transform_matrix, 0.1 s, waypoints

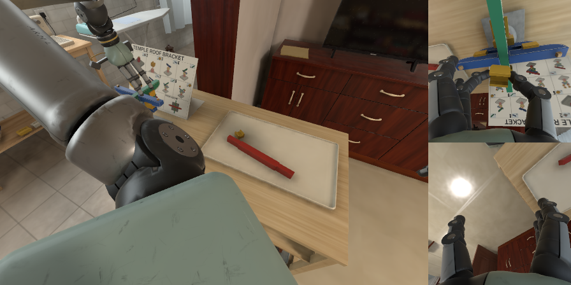R 590 -12 294, 0 0 -100, 0 100 0, 126, tips 0 -75 145, 23 74 147, 0 74 147, -23 74 147. L 69 762 260, 17 2 -98, -37 93 -4, 28, tips 0 24 144, 23 -78 145, 0 -22 146, -23 -77 145. Base. Head 65 48. Camera 86 74 599, 28 60 -74, 91 -42 0
right matrix: -1.000 0.000 -0.001 0.590 0.000 1.000 -0.002 -0.012 0.001 -0.002 -1.000 0.294; gripper: 0.126; thumb: 0.000 -0.075 0.145; index: 0.023 0.074 0.147; middle: 0.000 0.074 0.147; ring: -0.023 0.074 0.147
left matrix: -0.912 -0.372 0.174 0.069 -0.373 0.927 0.023 0.762 -0.170 -0.044 -0.984 0.260; gripper: 0.028; thumb: 0.000 0.024 0.144; index: 0.023 -0.078 0.145; middle: 0.000 -0.022 0.146; ring: -0.023 -0.077 0.145
base: 0.000 0.000 0.000
head: 1.132 0.838

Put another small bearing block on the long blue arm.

right matrix: -1.000 -0.001 0.000 0.590 -0.001 1.000 -0.001 -0.012 0.000 -0.001 -1.000 0.294
left matrix: -0.836 -0.524 0.166 0.024 -0.521 0.851 0.062 0.816 -0.174 -0.035 -0.984 0.259; gripper: 0.013; thumb: 0.000 0.003 0.137; middle: 0.000 0.005 0.135
base: 0.000 0.000 0.001
